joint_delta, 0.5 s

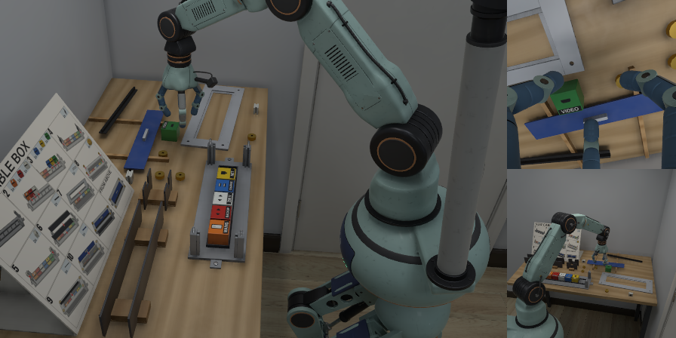R joints 31 33 81 6 59 -76, 475 -285 911, -1 1 -100, 74 67 0, 64, tips 0 -40 147, 35 20 147, -35 20 147. Torso joints 215. Base. Camera 281 896 1620, -1 -80 -59, -100 -3 6

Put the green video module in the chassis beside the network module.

R515624333494537642499t500500499i500500500m500500500 B500500500
